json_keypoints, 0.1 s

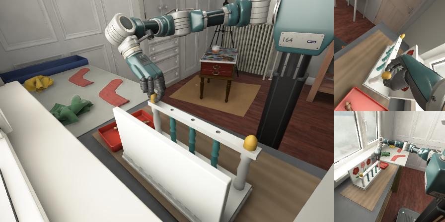R 614 -261 208, 0 0 -100, -1 100 0, 22, tips 16 28 125, 25 65 126, 6 64 126, -10 40 66, -21 39 59. Base. Camera 952 133 484, -59 -59 -55, -68 73 -5
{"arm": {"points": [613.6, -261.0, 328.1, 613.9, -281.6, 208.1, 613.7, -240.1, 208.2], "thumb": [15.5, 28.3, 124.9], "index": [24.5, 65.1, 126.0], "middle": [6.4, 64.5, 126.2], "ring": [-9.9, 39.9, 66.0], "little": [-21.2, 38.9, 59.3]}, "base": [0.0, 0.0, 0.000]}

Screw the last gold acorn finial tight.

{"arm": {"points": [613.0, -262.3, 328.0, 614.0, -275.4, 207.9, 611.9, -248.9, 208.0], "thumb": [16.1, 42.8, 119.8], "index": [22.9, 61.4, 123.3], "middle": [6.4, 60.7, 122.5], "ring": [-9.9, 39.8, 63.0], "little": [-20.7, 39.4, 56.8]}}
